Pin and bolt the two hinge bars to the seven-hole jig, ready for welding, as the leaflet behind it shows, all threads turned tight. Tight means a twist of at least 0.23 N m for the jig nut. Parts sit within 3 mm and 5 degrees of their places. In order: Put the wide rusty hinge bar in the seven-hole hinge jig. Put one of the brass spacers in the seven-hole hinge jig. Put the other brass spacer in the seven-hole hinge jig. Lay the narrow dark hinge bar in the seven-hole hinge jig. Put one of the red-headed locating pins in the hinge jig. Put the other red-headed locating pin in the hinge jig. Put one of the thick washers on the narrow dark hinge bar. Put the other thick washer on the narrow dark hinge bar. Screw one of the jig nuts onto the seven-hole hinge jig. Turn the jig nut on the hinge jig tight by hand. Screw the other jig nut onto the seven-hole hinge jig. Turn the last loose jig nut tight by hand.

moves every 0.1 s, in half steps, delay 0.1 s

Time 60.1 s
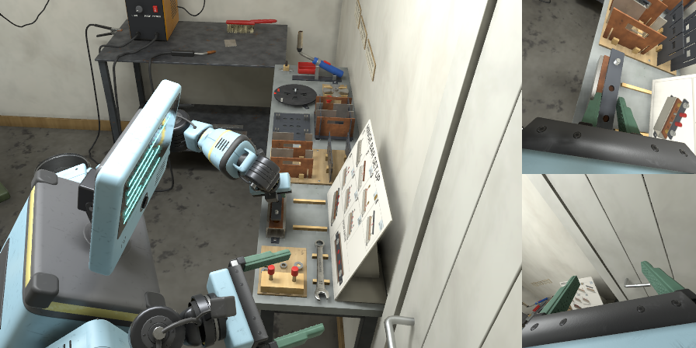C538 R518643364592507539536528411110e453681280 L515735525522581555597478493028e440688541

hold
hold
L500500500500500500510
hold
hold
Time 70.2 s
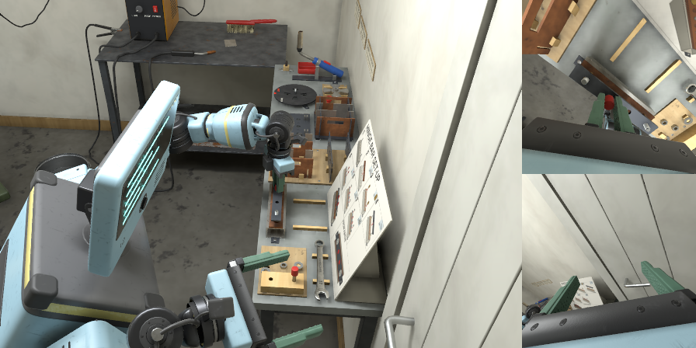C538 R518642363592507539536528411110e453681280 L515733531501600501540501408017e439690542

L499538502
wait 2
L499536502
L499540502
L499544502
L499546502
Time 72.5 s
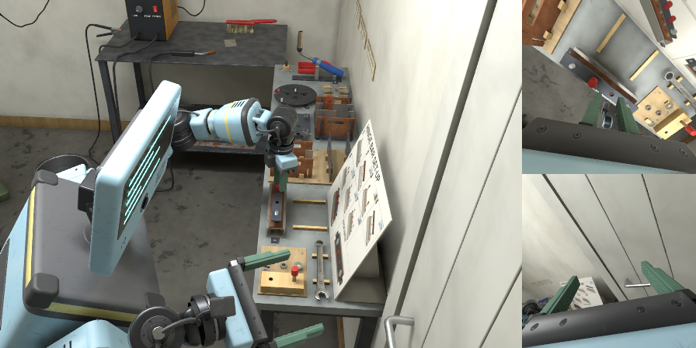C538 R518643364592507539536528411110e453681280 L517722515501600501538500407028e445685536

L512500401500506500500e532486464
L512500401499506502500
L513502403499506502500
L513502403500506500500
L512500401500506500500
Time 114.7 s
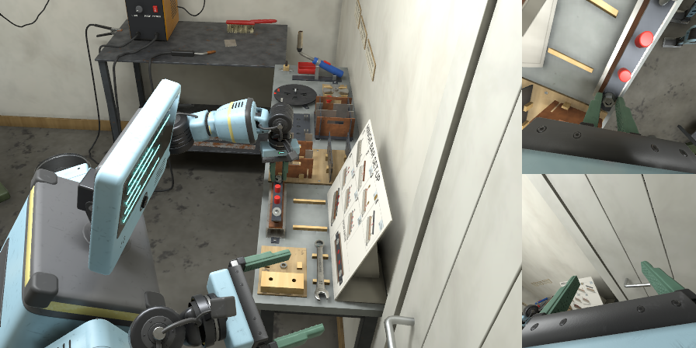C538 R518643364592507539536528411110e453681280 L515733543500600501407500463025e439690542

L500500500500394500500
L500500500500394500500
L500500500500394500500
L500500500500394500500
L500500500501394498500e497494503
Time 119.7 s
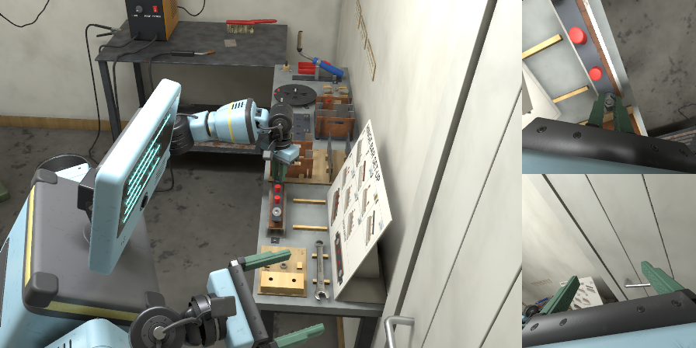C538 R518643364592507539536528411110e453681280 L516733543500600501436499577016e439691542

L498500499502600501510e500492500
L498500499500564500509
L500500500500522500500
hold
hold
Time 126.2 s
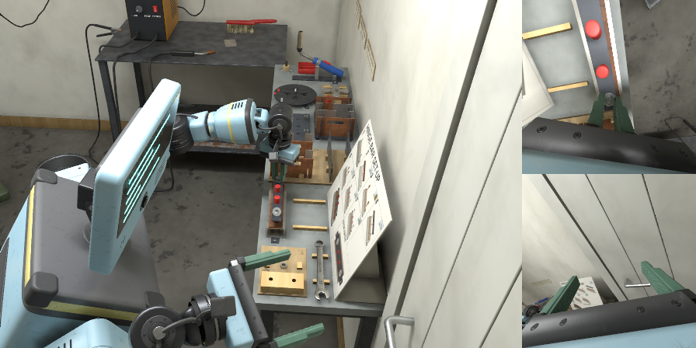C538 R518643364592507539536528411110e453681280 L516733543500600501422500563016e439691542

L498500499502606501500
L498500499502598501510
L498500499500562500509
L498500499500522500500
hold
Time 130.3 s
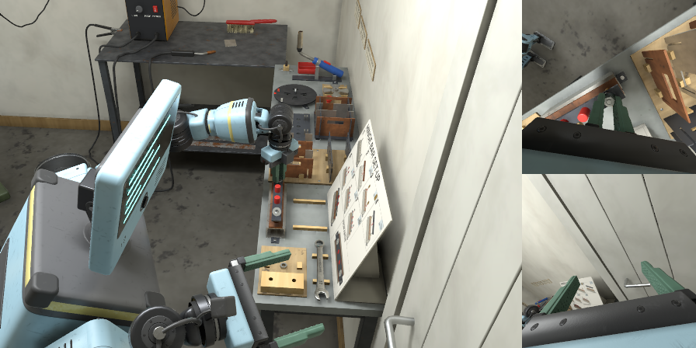C538 R518643364592507539536528411110e453681280 L516734543500600502574499567016e438688542

hold
L498500499499546502500
L498500499499590502500
L498500499500604500500
L498500499500606500500
L498500499500606500500
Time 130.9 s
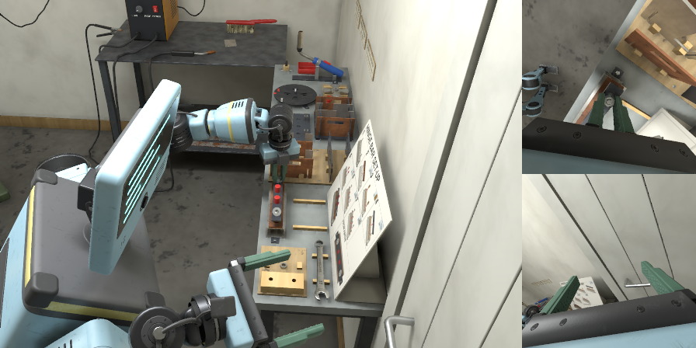C538 R518643364592507539536528411110e453681280 L516734543500600501599499511016e438689542

L500500500502602501500
L500500500500578500500
L500500500500550500500e499496502
L500500500500538500500
L500500500500536500500
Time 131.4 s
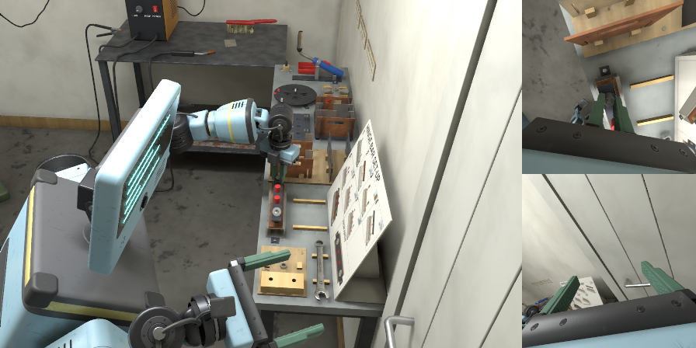C538 R518642364592507539536528411110e454681280 L515734543500600501582501442016e439689542

L500500500500536500500
L500500500500536500500
L500500500500536500500
L500500500500498500500
hold
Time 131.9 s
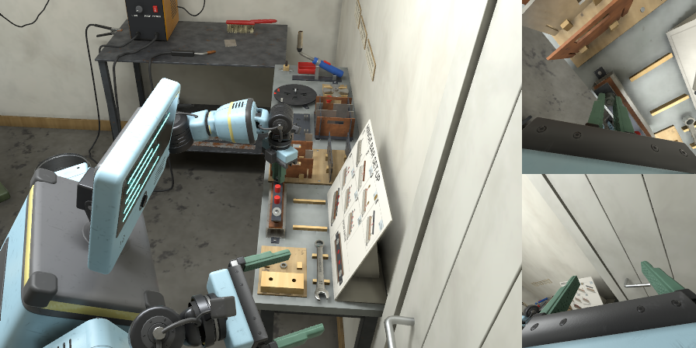C538 R518643364592507539536528411110e454681280 L515734543500600501561501420016e439690542

hold
hold
hold
L500500500500522500500
L500500500500540500500
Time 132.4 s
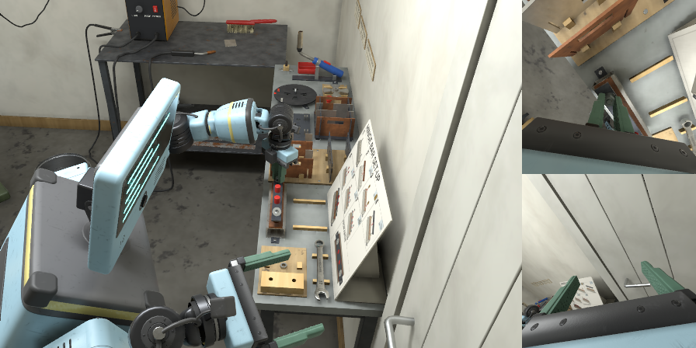C538 R518643364592507539536528411110e454681280 L515734543500600501561501421016e439690542

L500500500500528500500
L500500500500510500500
hold
hold
L500500500500528500500
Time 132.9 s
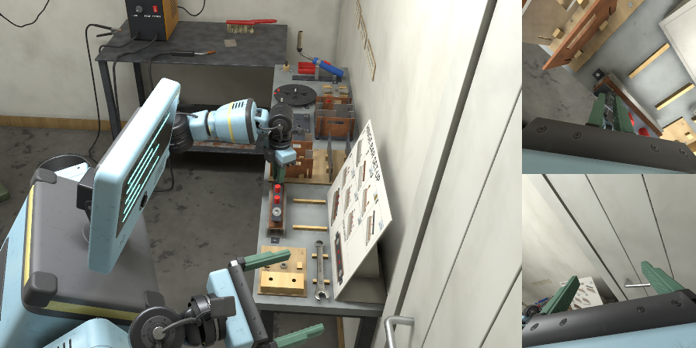C538 R518643364592507539536528411110e454681280 L515734543500600501551501414016e439690542

L500500500500550500500
L500500500500536500500
L500500500500514500500
hold
hold
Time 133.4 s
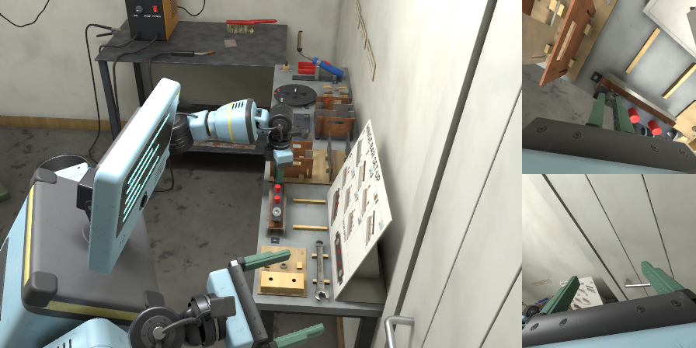C538 R518643364592507539536528411110e454681280 L515734543500600501528501404016e439690542

L500500500500544500500
L500500500500588500500
L500500500500604500500
L500500500500606500500
L500500500500606500500
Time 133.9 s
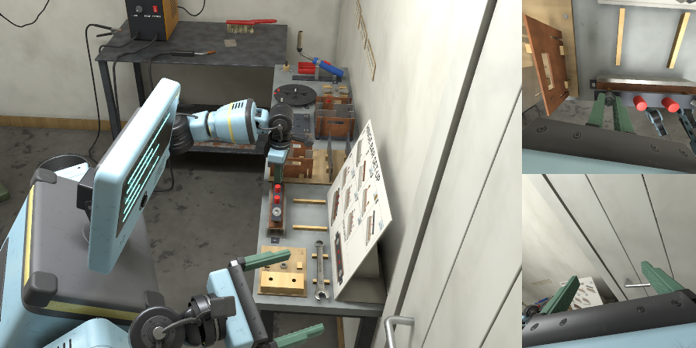C538 R518643364592507539536528411110e454681280 L515734543500600501458501409016e439691542

L501500498500602500500e500494500
L501500498500578500500
L500500497500550500500
L498500499500538500500
L498500499500536500500
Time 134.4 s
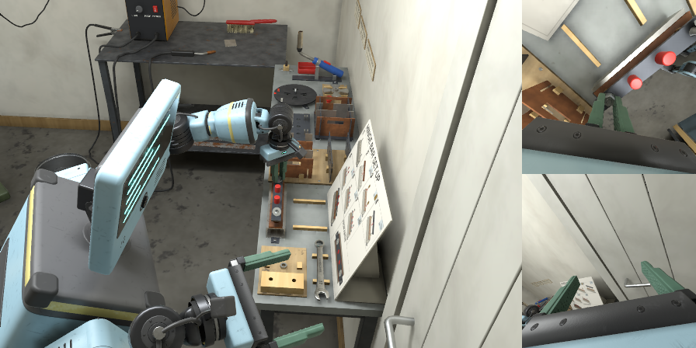C538 R518643364592507539536528411110e453681280 L515734543500600501411500454016e439690542

L500500500500494500500
hold
hold
hold
hold
L500500500500520500500
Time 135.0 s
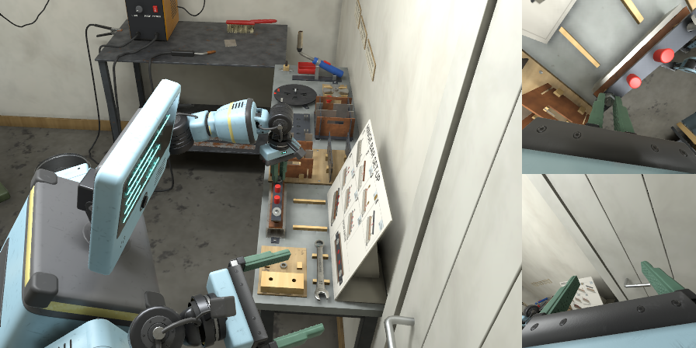C538 R518643364592507539536528411110e453681280 L515734543500600501412500452016e439690542

L500500500500538500500
L500500500500528500500
L500500500500510500500
hold
hold
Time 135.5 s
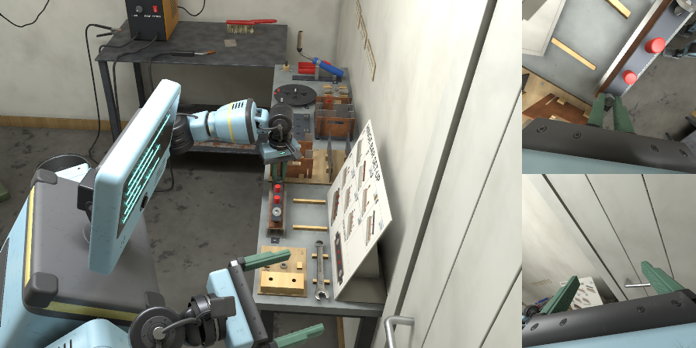C538 R518643364592507539536528411110e453681280 L515734543500600501405500468016e439691542

L500500500500528500500
L500500500500550500500
L498500499500538500500
hold
hold
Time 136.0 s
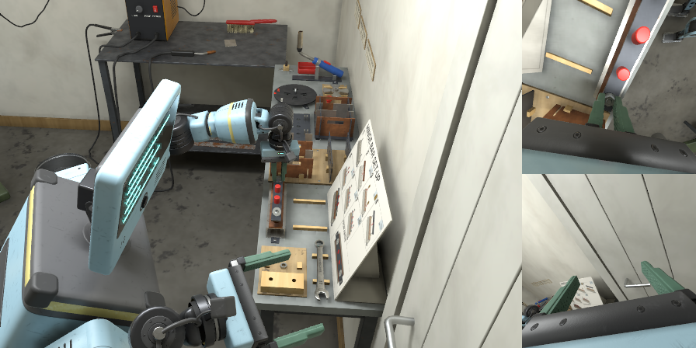C538 R518643364592507539536528411110e453681280 L515734543500600501400500493016e439691542

L498500499500526500500
L498500499500550500500
L498500499500538500500
hold
hold
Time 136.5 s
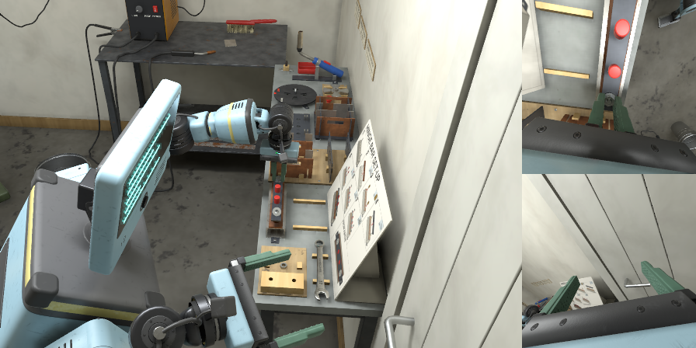C538 R518643364592507539536528411110e453681280 L516734543500600501401500517016e439691542

L498500499500528500500
L498500499500550500500
L498500499500536500500
hold
hold
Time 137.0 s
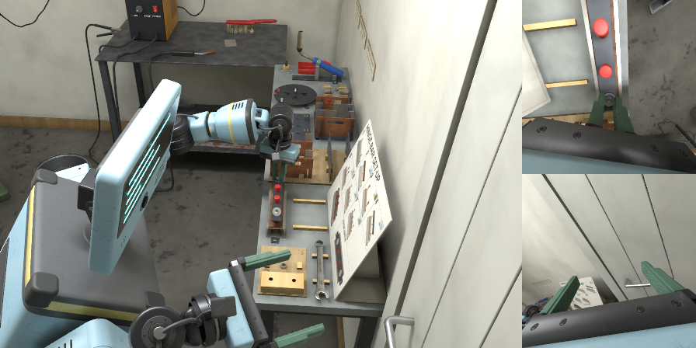C538 R518643364592507539536528411110e453681280 L516734543500600501408500540016e439691542

L498500499500524500500
L498500499500544500500
L498500499500534500500
hold
hold
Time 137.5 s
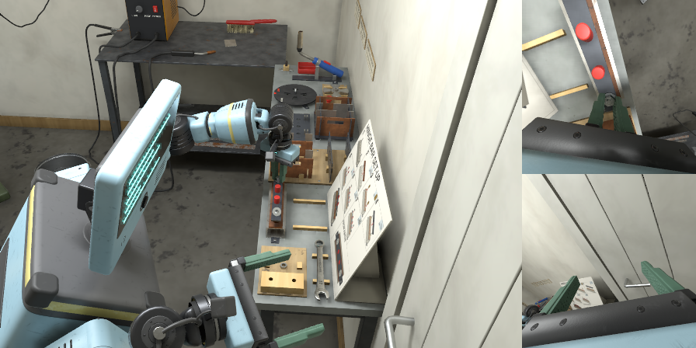C538 R518643364592507539536528411110e453681280 L516734543500600501419499558016e439692542

L498500499500514500500
L498500499500522500500
L498500499500516500500
L498500499500508500500
hold
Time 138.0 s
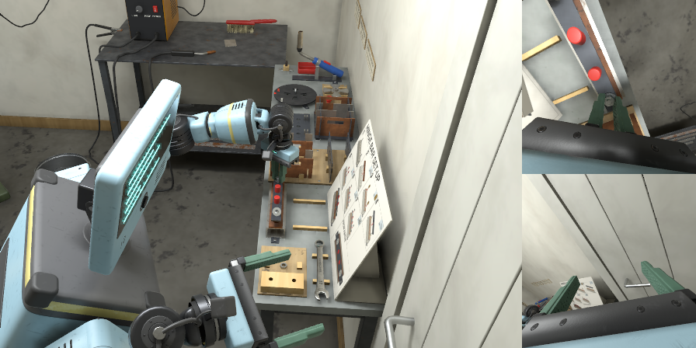C538 R518643364592507539536528411110e453681280 L516734543500600501425499566016e439692542

hold
L498500499500500500510
L498496499
L500482500
L500466497500498500500
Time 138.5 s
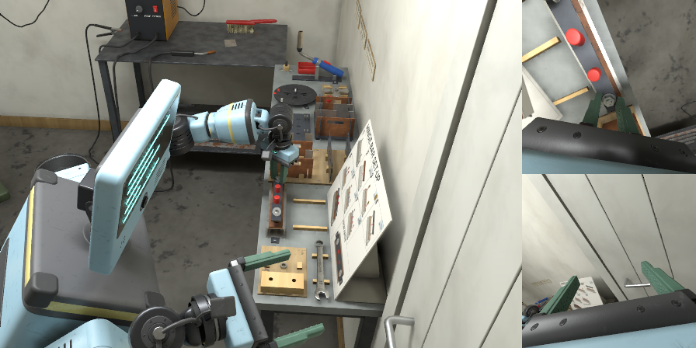C538 R518643364592507539536528411110e453681280 L515733543500600501425499566026e439691542

L500460484500486500500
L502464467500474500500e505476491
L503482445500460500500
L502500428500448500500
L502508422499442502500
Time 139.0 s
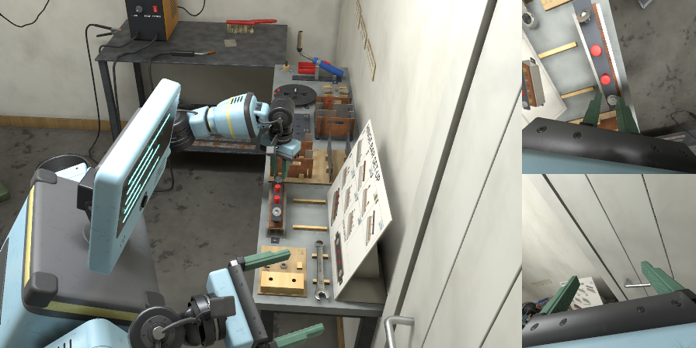C538 R518643364592507539536528411110e453681280 L516725534500600501411500546026e440687540

L503508420499440502500
L503506418500440500500
L503506418500440500500
L503508420499440502500
L505508422499440502500
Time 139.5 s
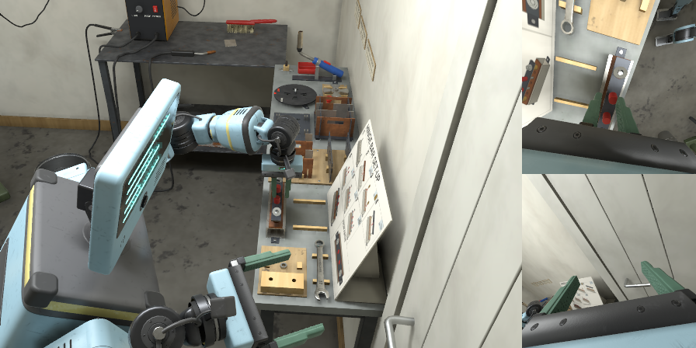C538 R518643364592507539536528411110e453681280 L517727512500600501400500492026e445687536

L503508420500440500500e521490476
L503508420500440500500
L503506420500440500500
L503508420500440500500
L503510423500440500500
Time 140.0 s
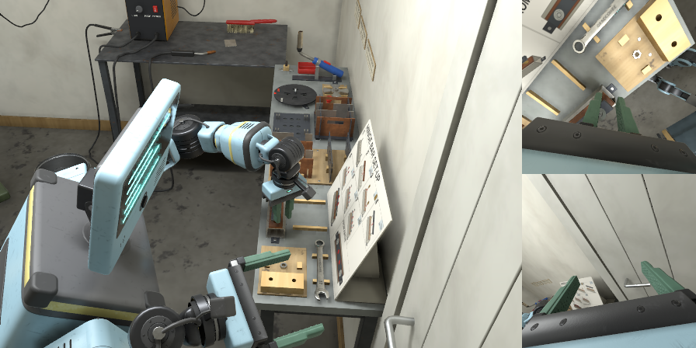C538 R518643364592507539536528411110e453681280 L517729490499600501420500439026e452685528

L504512426500440500500
L503520436500440500500
L502532446500440500500
L502544462500442500500
L501552477500446500500
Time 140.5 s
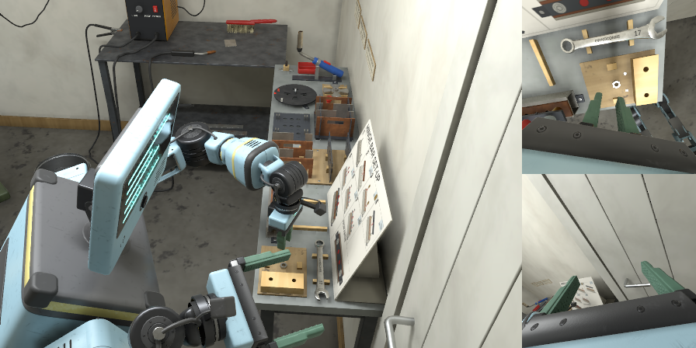C538 R518643364592507539536528411110e453681280 L518736472499600501465500406026e458687520

L501546487498458499500
L500532494498472499500
L500516500500486500500
hold
L500500500
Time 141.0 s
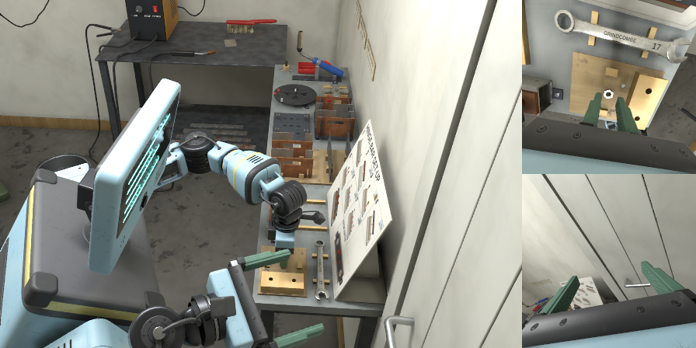C538 R518643364592507539536528411110e453681280 L518744470500600500493500400026e459691520

L500500500500500500500
L500502500
L499514502
L500526503500502500500
L500528503
L499522502e497502503
